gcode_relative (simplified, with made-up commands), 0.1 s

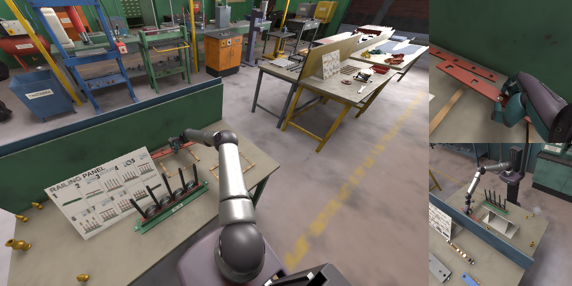R 783 -19 51, -1 33 -94, 99 11 2, 11, tips 19 26 107, 17 66 108, 5 40 64, -10 43 56, -22 42 51. Base. Head -31 45. Camera 14 111 855, 60 -37 -71, -52 -86 0

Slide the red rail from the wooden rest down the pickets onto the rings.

G91 G1 X-1.1 Y0.4 Z4.2 A0.0 B0.0 C0.0 S0.0
